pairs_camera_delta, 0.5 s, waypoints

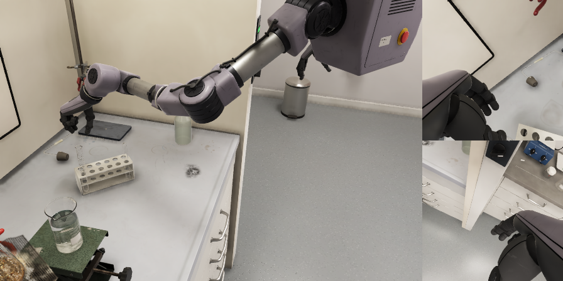R 443 -289 1527, 35 89 28, -84 18 51, 96, tips 15 -12 123, 26 105 124, 5 106 125, -16 106 122, -40 102 103. L -418 -36 1142, -7 86 51, 97 18 -17, 31, tips 15 -23 124, 23 -70 125, 5 -70 125, -11 -40 66, -27 -38 59. Base. Camera 822, 3 -85 -53

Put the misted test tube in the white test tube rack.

R: position x=+0 y=+0 z=+0 rotation rx=+0.1 ry=+0.0 rz=+0.1 | L: position x=+14 y=-53 z=+31 rotation rx=+0.1 ry=+0.1 rz=-0.1 grip=+1 thumb thumb_x=+0 thumb_y=+0 thumb_z=+0 index index_x=+0 index_y=+0 index_z=+0 middle middle_x=+0 middle_y=-1 middle_z=-1 ring ring_x=+0 ring_y=+0 ring_z=+0 little little_x=+0 little_y=+0 little_z=+0 | base forward=+0 left=+0 turn_left=+0.0
